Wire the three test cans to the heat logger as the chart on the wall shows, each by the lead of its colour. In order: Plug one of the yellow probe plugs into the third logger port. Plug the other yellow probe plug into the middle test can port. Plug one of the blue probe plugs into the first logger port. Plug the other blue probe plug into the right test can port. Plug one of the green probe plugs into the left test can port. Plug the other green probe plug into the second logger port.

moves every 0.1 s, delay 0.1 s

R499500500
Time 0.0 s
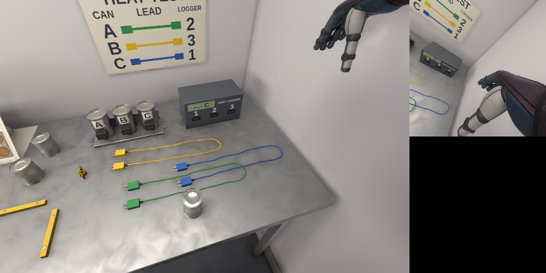C546 R562536338500600500498500600081t513490603i518589604m503590605r489590602l476588586e593499255 E499546

Rm500499500
Ri498500500m500484499r500491501l500498501
Ri496500500m500463488r500464495l502480506
Ri496500500m501454468r502447472l505455497
R498499499i497500500m502466464r502458456l506449473
Rm501485474r502482464l503469461
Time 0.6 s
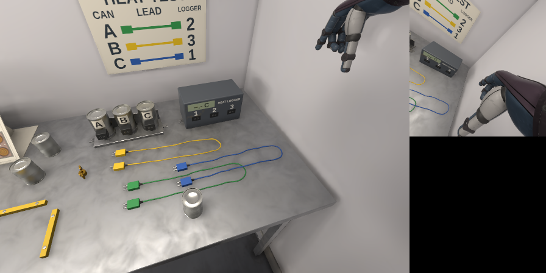C546 R562536338500600500498500600064t513490603i514589604m504544583r490541585l480552588e593499255 E499546

Rm501496489l502491469
Rm500499494l500500489
Rr500500496l501500496
R499498500r500500498
R499494500r500500498e501495500
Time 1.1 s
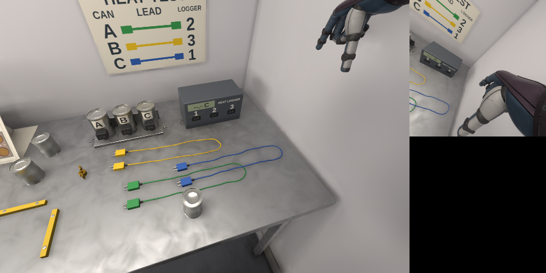C546 R562536338500600500498500600060t513489603i513589604m505536563r491533557l482532551e592499255 E499546

R499488499e501488500
R499481499e501482499
R499476499l500501500e500479500
R499473500e499478500
R499476500e500479500
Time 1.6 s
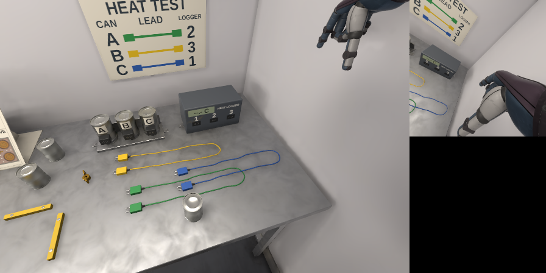C546 R562535338500600500498500600060t513489603i513589604m505536563r492533556l482533550e592500255 E499546

R499478500e501479500
R498478499e501479500
R498479499e501480500
R499479500e501480500
R499479500e500479500
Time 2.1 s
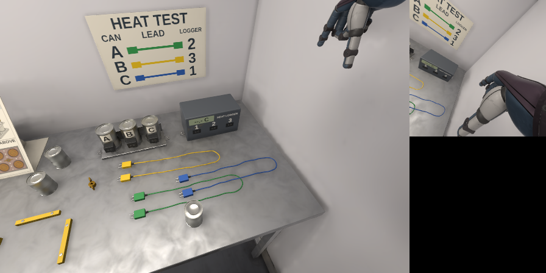C546 R562534338500600500498500600060t513489603i513589604m505536563r492533556l482533550e592500255 E499546

R499478500e500479500
R498478499e501479500
R498478499e501479500
R499479499e501479500
R499478500e501479500
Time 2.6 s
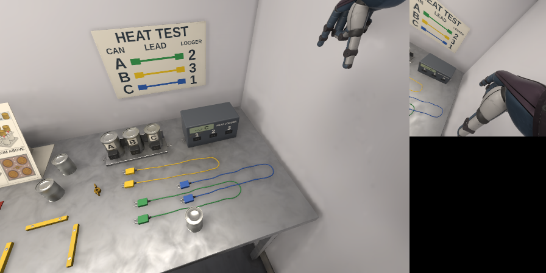C546 R562534338500600500498500600060t513489603i513589604m505536563r492533556l482533550e592500255 E499546

R499478500e501479500
R499479500e501479500
R498482499e502480499
R498488499e502484500
R499494499
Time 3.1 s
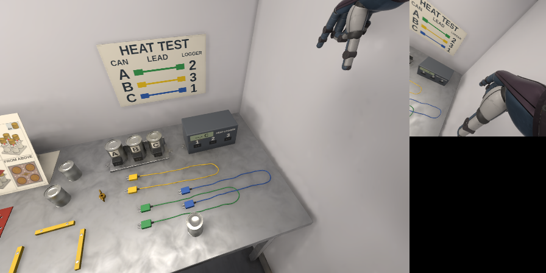C546 R562535338500600500498500600060t513489603i513589604m505536563r492533556l482533550e592500255 E499546

hold
R499499500
hold
hold
hold
B506502506
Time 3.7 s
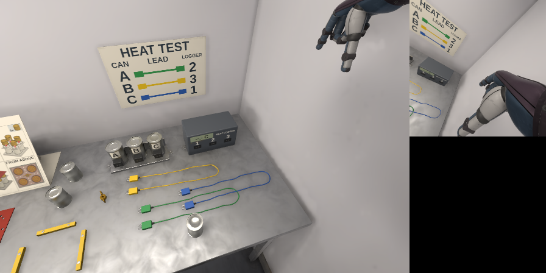C546 R562536338500600500498500600060t513489603i513589604m505536563r492533556l482533550e592499255 E499546

B517507518
B530513532
B541518544
B548522552
B553525558
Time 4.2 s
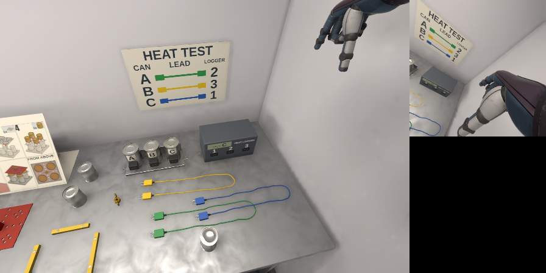C546 R561536339500600500498500600060t513489603i513589604m505536563r492533556l482533550e593499252 E499546

B555525560
B553524558
B549522554
B541518545
B531514534
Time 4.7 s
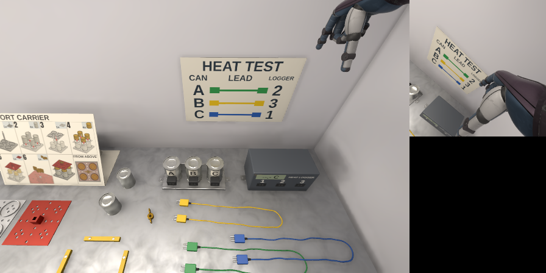C546 R562536338500600499498501600060t513489603i513589604m505536563r492533556l482533550e594499250 E499546

B519508520
hold
hold
hold
hold
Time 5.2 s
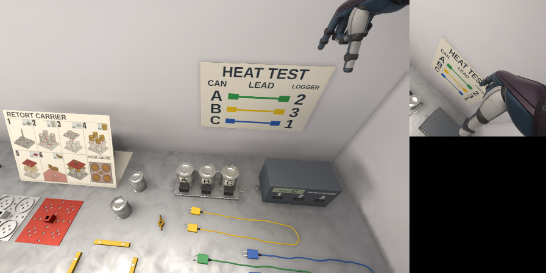C546 R562535338500600500498500600060t513489603i513589604m505536563r492533556l482533550e593500255 E499546

hold
hold
hold
hold
hold
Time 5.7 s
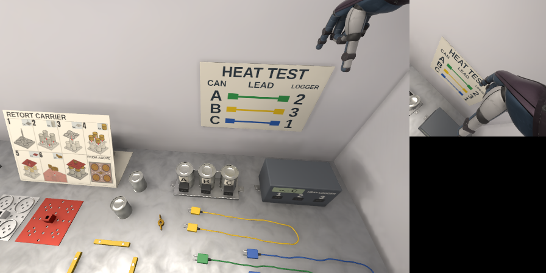C546 R562536338500600500498500600060t513489603i513589604m505536563r492533556l482533550e593499255 E499546

hold
hold
E488509
E462529
E433552
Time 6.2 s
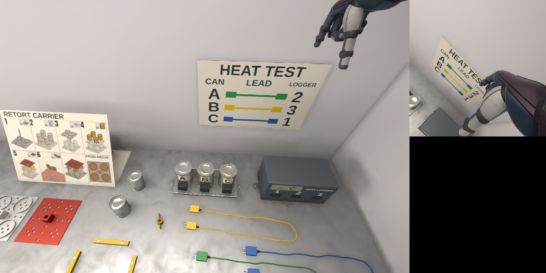C547 R559535340500600500496500600060t513489603i513589604m505536563r492533556l482533550e592499257 E497547

E415566
E419563
E443545
hold
hold
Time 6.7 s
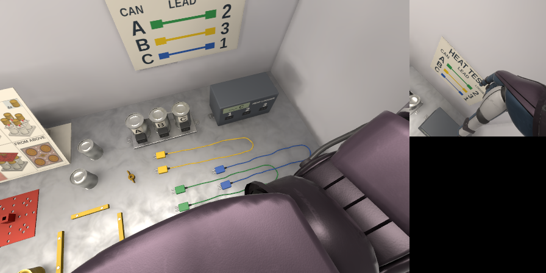C564 R514530358500600500459500591060t513489603i513589604m505536563r492533556l482533550e575493293 E476564

hold
hold
hold
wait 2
Re504508506
Re508516513
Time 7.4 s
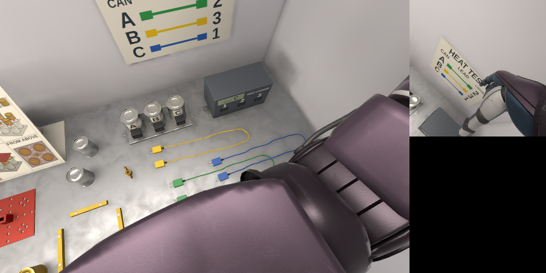C565 R511529359500600500457500590060t513489603i513589604m505536563r492533556l482533550e573493296 E474565

Re509521516
Re507522517
Re505522516
Re504521515
Re502520515
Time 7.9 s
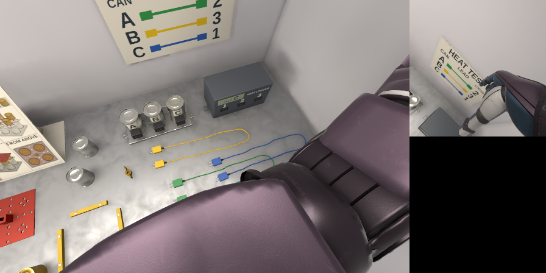C565 R511529359500600500457500590060t513489603i513589604m505536563r492533556l482533550e577503303 E474565

Re501519514
hold
hold
hold
hold
hold
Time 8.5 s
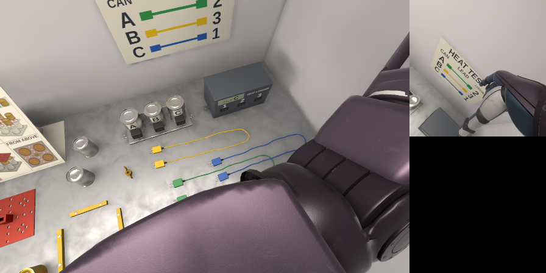C565 R511529359500600500457500590060t513489603i513589604m505536563r492533556l482533550e577510308 E474565

Re501491492
Re500483487
Re499480485
Re498480485
Re497480484
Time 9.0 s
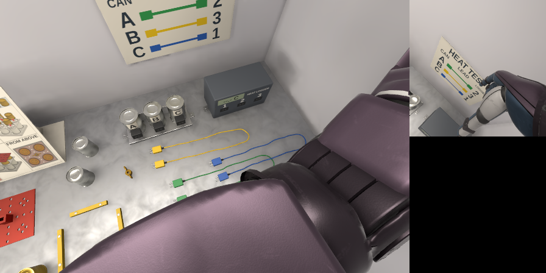C565 R511529359500600499457500590060t513489603i513589604m505536563r492533556l482533550e577504304 E474565

Re495480484
Re493480484
R499505497t500511501i500489501e496486487
R500514494499500501500t500512501e503497493
R501526490498500504500t500514501i500486501
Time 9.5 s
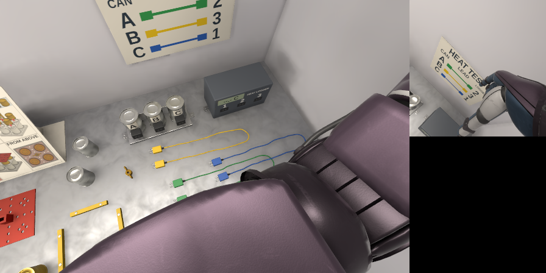C565 R511530359500600500457500590056t513492604i513585605m505536563r492533556l482533550e574494296 E474565

R503538487496501507500t500512500i500487500
R505545485495502509500t500505500i500497500
R506549484495503511500t500511499i500490499m500500498r500501498l500500499
R507550483495503511500t500503500i500496500m500500499r500500499
R507550483496503511500t500503500
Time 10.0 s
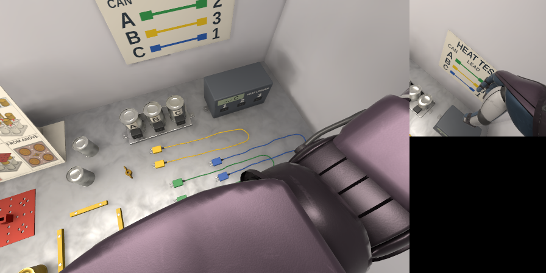C565 R513550352487599493460501591031t513509605i513569605m505536562r492534556l482533550e584503296 E474565

R507551484496503510500t501510499i501489499
R507551485496503510500t502524495i503476494m501500498r500500498l500500498
R505552485497503509500t500499500i500503500m500500501r500501500l500500501
R500551484498503509500r500500501
R493550483498502509500l500500501
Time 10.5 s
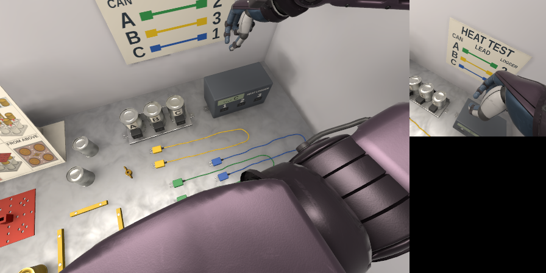C565 R516577344467594488465500593005t514526603i515551603m505536561r492534554l482533549e598527295 E474565

R486550483498502508500
R482549484498503508500e501565497
R479547484499503508500
R475544484499503508500
R472543483499503508500
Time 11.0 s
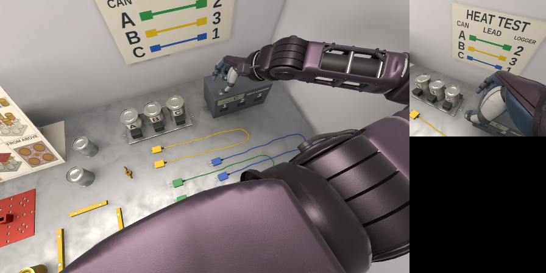C565 R509603335452587487469498595025t513513604i513566605m505536563r492533556l482533550e600562293 E474565

R471542484499502506500
R469540484499502504500
R466539484
R464537484
R462536484500500499500
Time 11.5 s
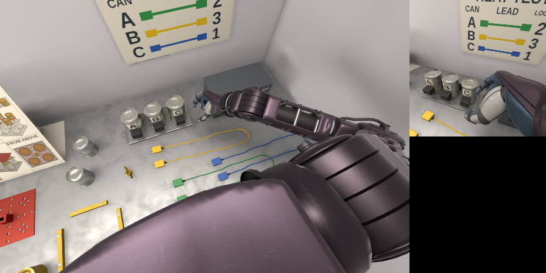C565 R494625327443581487473497596025t513513604i513566605m505536563r492533556l482533550e588595285 E474565

R461534485500500498500
R463535487
R466537489499500499500
R474535491498500499500
R485529494
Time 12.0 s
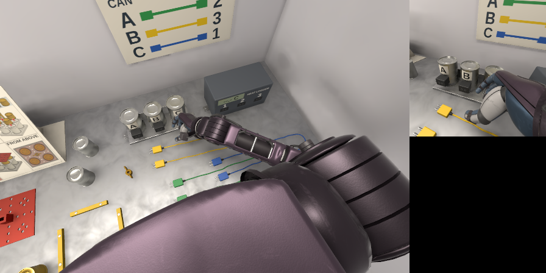C565 R474644320445582486472498596025t513513604i513566605m505536563r492533556l482533550e568613278 E474565

R493519497499500499500
R498509499
hold
hold
hold
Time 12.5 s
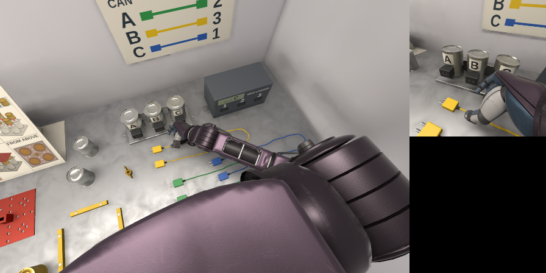C565 R471653319446583485472500596025t513513604i513566605m505536563r492533556l482533550e563616275 E474565

hold
hold
R498500499
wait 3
R494501499
R489503497
R483505495500501500500e486506498
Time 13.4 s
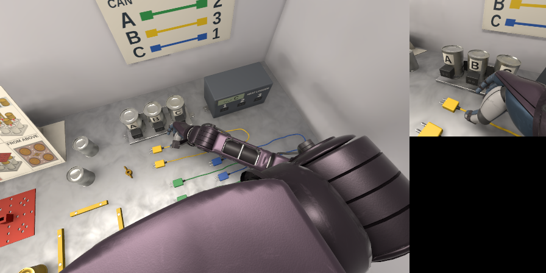C565 R469653318446583485472500596025t513513604i513566605m505536563r492533556l482533550e562617275 E474565

R479508493
R477512493
R478515493
R483520495
R489522496t500505500i500495500
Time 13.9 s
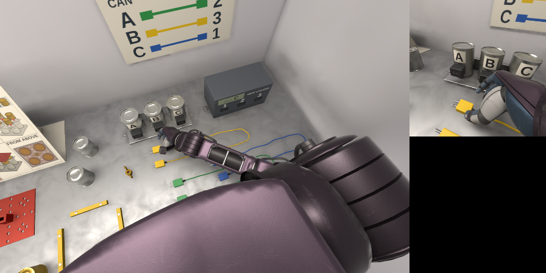C565 R460658315446583485473500596025t513513604i513566605m505536563r492533556l482533550e552620273 E474565

R494516497
R497508499t500505500
Rt500504500i500496500
Rt500504500i500496500
Rt499504500i499496500
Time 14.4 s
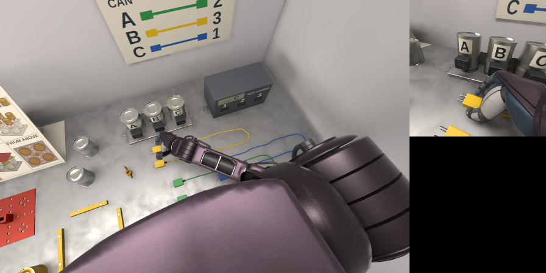C565 R456665315446583485473500596017t513519604i513561605m505536563r492533556l482533550e548622271 E474565

Rt499504500i499496500
Rt500504500i500496500
Rt500501500i500499500
Rt501515495i502485495m500500498r500501499l501500499
Rt503529488i505471487m500500497r500500497l501500498
R500497499t505537480i507464479
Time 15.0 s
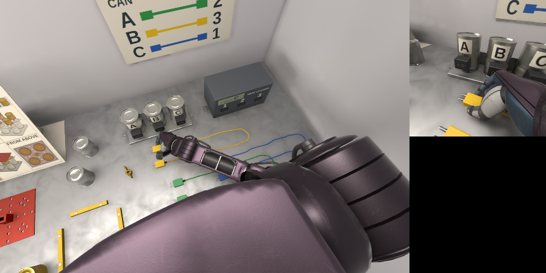C565 R457665315446583485473500596011t513523604i513556605m505536562r492534555l482533550e548622271 E474565

R500494499t505536481m500500497r500500498l500500498
R499489500t505536481i507464480r500500498l500500498
R499485500i507463479m500500497r500500498
R499485500r500500498l501500498
R499488499m500500497r500500498
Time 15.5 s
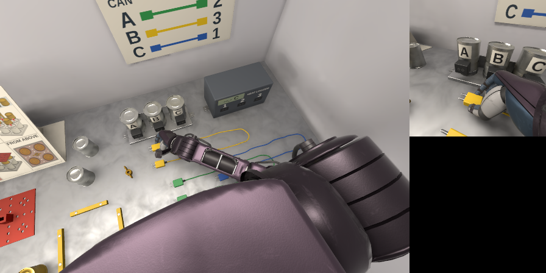C565 R457661315446583485473500596008t513525604i513556605m505536558r492533552l482533547e549621271 E474565

R499493499
Rm500500498r500500498l500500498
hold
Rm500501498r500501498l500501499
R499498500499501501500
R502490500499504501500
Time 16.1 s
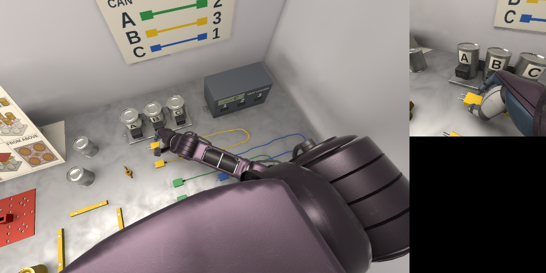C565 R457657314446583485473500596008t513525604i513556605m505537554r492534548l482533544e549621272 E474565

R507482500500508500500
R520476503500512499500m500501500r499501499l500501499e510500488
R534474505500516500500e518498485
R544478507500518500500
R549484508500519500500
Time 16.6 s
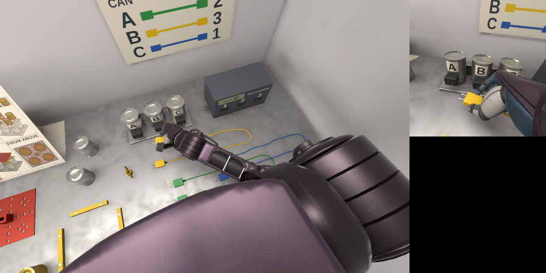C565 R465648316443582494490501599009t513525604i513556605m505538553r491535547l482535543e554621266 E474565

R550488509500519500500
R551490510500519499500
R551492510500519499500e523491480
R552493509500520500500e523490481
R552495510500520500500e520489481
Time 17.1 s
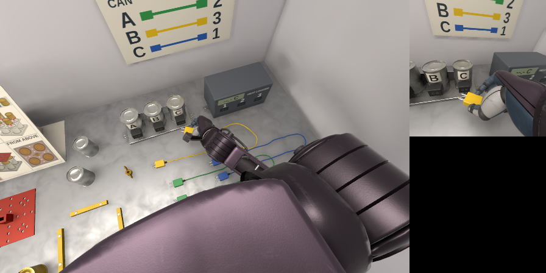C565 R492641321444582512524501597009t513525604i513556605m505538553r491535547l482535543e566618255 E474565

R552496510500519499500e517490482
R551497510500519499500e515490483
R551498510500520499500e513491483
R552500510500520500500e511491484
R553501510500520500500e509492486
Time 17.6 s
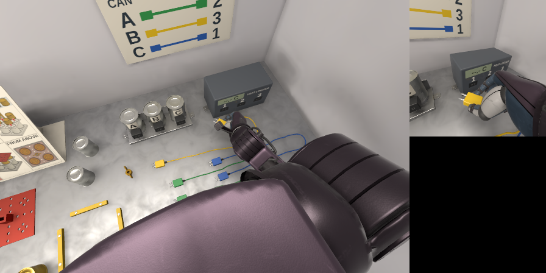C565 R519639327452582530555502583009t513525604i513556605m505538553r491535547l482535543e575612246 E474565

R552502510500520499500e507493489
R551504510500519499500e504495491
R551506511500519500500e502497494
R551507512500520500500e500500497
R547510514500520499500e497503504
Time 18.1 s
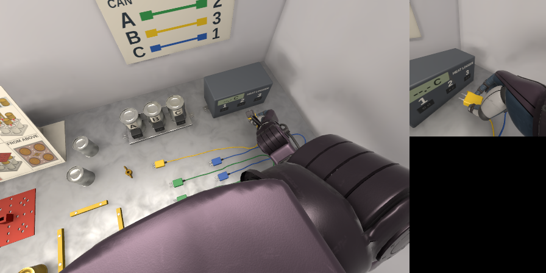C565 R548640333465582545580502559009t513525604i513556605m505538553r491535547l482535543e578609240 E474565

R541513517500518499500
R526514520500514500500
R511513519500511500500
R501508512
R499503504
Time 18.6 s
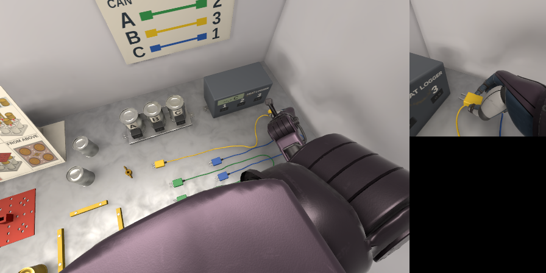C565 R566646342478582553594503534009t513525604i513556605m505538553r491535547l482535543e574612245 E474565

hold
hold
hold
R495505505499501499500
R491510511
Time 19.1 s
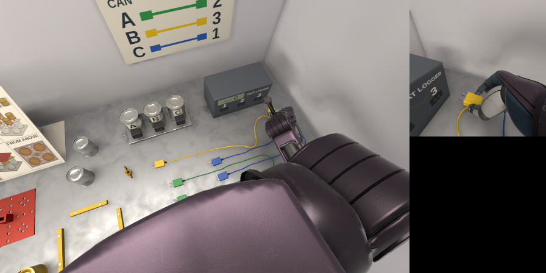C565 R566647343480582553594502533009t513525604i513556605m505538553r491535547l482535543e573613247 E474565

R488513519500501499500
R485514523500500498500e487508523
R486511521500500498500
R490506517
R494503509
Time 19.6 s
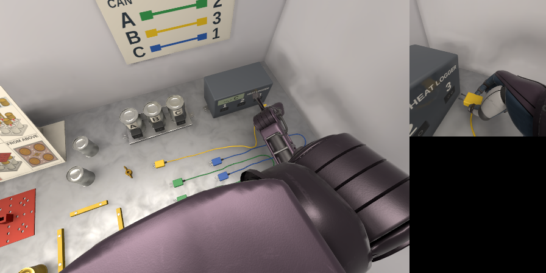C565 R561653351482583553595500532009t513525604i513556605m505538553r491535547l482535543e567617256 E474565

hold
hold
R499499499
hold
hold
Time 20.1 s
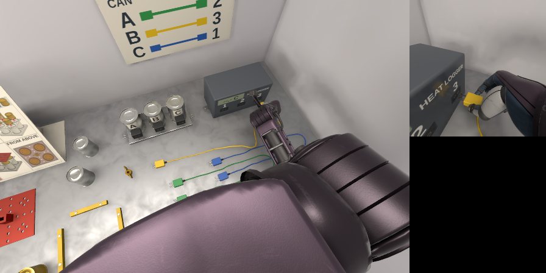C565 R559654354482583553595500532009t513525604i513556605m505538553r491535547l482535543e566618258 E474565

R498500502501500500500
R498500504502501500500
R497500506
R496499508501502500500
R496499509500504500500
R496500508500506500500
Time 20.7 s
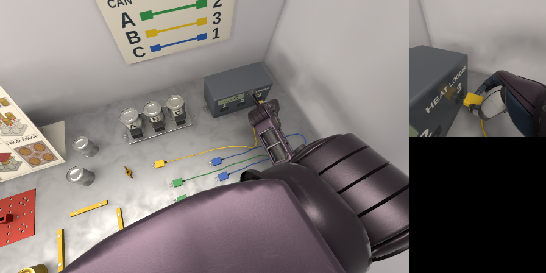C565 R558654356483582555595499530009t513525604i513556605m505538553r491535547l482535543e564618260 E474565

R496500506
R496500504500502500500
hold
Rt510535481r500501500
hold
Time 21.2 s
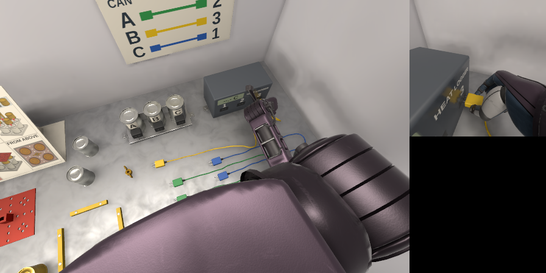C565 R558654359486582556597500524009t510526604i513556605m505538553r491535547l482535543e560620263 E474565

hold
hold
R498500505500502499500
R497501507500505499500e486504507
R496501508501505500500e483505506
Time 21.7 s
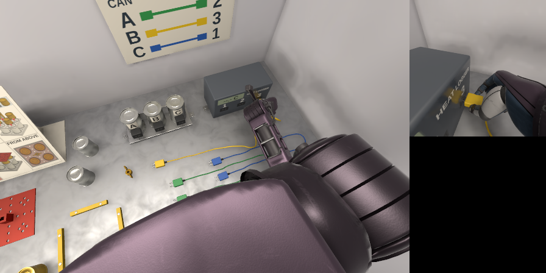C565 R558654359487582555597499523009t510526604i513556605m505538553r491536547l482535543e559620264 E474565

R495500508501503500500e484504505
R496500508501503500500e485503505
R496501508500503500500t512534482i508462479e486502505
R496501508500503500500e489502505
R496501508501502499500
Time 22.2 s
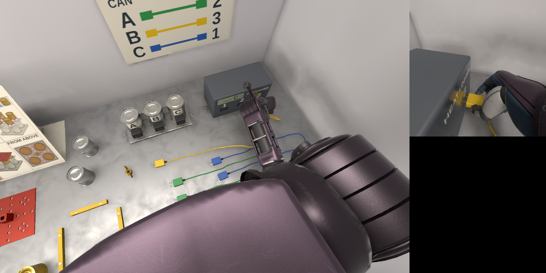C565 R557654360491582556599500516008t508527603i512557605m505538553r491536547l482535543e552622266 E474565

R497501508501502499500
hold
R497501507501501500500t510534482
hold
hold
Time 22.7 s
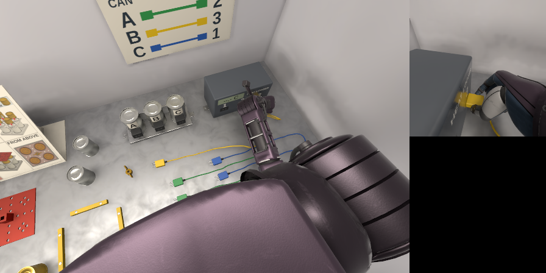C565 R557654361493582557599499513008t507527603i512557605m505538553r491536547l482535543e550622267 E474565

R499501502500495500500
R500501500500490500500
R501501498500488499500
R502500497500489499500
R501500497
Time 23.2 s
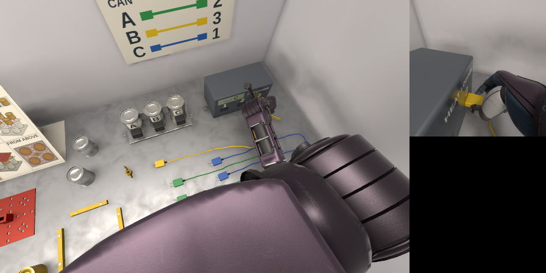C565 R557654360487582556597499523008t510526603i512557605m505538553r491536547l482535543e554621263 E474565

R500500498501498500500
Rt505535481
hold
Rt503527488i506470487
R499500500499500500500t501510497i502489497
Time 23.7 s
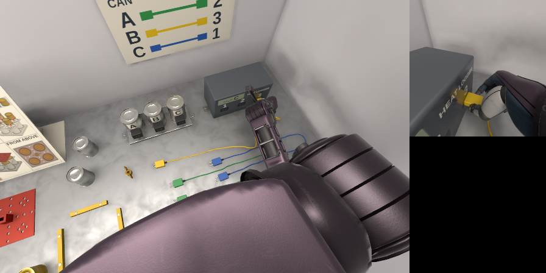C565 R557654359484582555596499529009t512526603i512557605m505538553r491536547l482535543e557621261 E474565

Rt500499500i500501500
R499500500t500497500i500503500
Rt500496500i500505500
Rt501487500i500511500m500499504r500500501l500499503
R499498500t501489500i500508500m500498506r500498505
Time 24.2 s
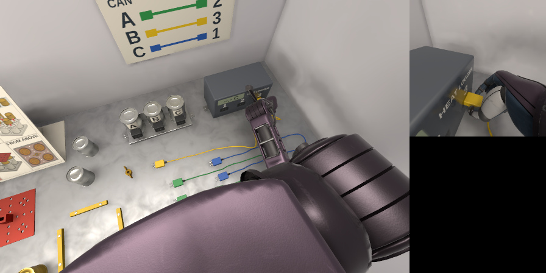C565 R557654359484582555596499529016t512522604i512562605m505538553r491536547l482535543e557621262 E474565

R500494499t501493500i500502500m500499506r500499504l501498505
R500490497m500500505l500500503
R501485494m500500504r500500502l500500502
R502482493t500500501l500500501
R501487495r500500502l500500501e507498498
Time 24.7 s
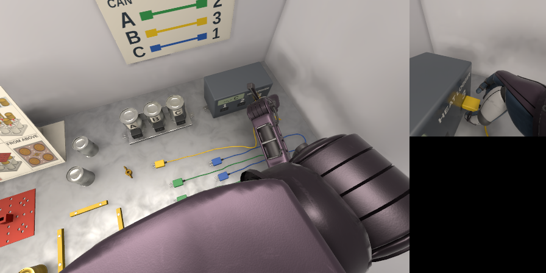C565 R558649358484582555596499529026t513512604i512566605m505536562r491534552l482534548e558621261 E474565

Rr500500502l500500501
R499499500
hold
Rr500500501
R499499500e518493505
Re534485510
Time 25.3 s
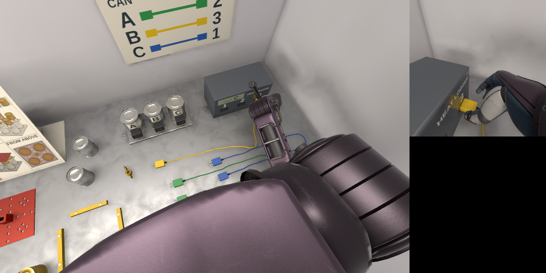C565 R558647357484582555596499529026t512512605i512566605m505536562r492534555l481534549e559620260 E474565

Re539480514
Re537478517
Re535475520
R498500500e532474522
Re528473523
